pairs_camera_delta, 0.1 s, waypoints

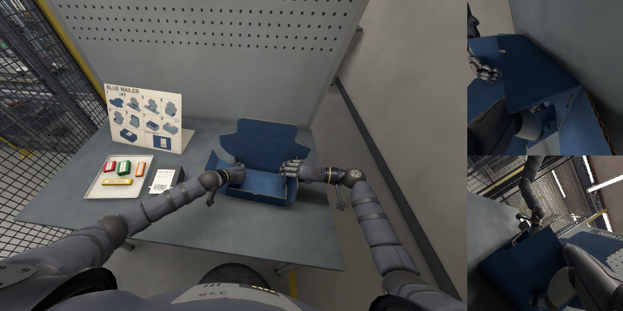R 224 87 689, -50 16 85, -83 -36 -42, 67, tips 17 2 124, 21 84 125, 4 84 125, -12 85 122, -27 86 109. L 13 75 782, 1 -26 97, -98 -21 -5, 0, tips 16 -40 123, 18 -53 126, 3 -49 124, -12 -46 120, -28 -48 109. Base. Head 4 51. Camera 681, 0 -63 -77

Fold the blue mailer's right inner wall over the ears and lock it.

R: position x=-19 y=+6 z=+29 rotation rx=+2.5 ry=+2.2 rz=-4.4 grip=-10 thumb thumb_x=-2 thumb_y=+8 thumb_z=+1 index index_x=+0 index_y=+0 index_z=+0 middle middle_x=+0 middle_y=+1 middle_z=+0 ring ring_x=+0 ring_y=-2 ring_z=+0 little little_x=+0 little_y=-2 little_z=+0 | L: position x=-1 y=+6 z=+8 rotation rx=+0.1 ry=-0.6 rz=-0.2 thumb thumb_x=+3 thumb_y=-27 thumb_z=-13 index index_x=+1 index_y=+19 index_z=-8 middle middle_x=+1 middle_y=+6 middle_z=-3 ring ring_x=+0 ring_y=+0 ring_z=+0 little little_x=+0 little_y=+0 little_z=+0 | head pan=-0.6 tilt=-0.1
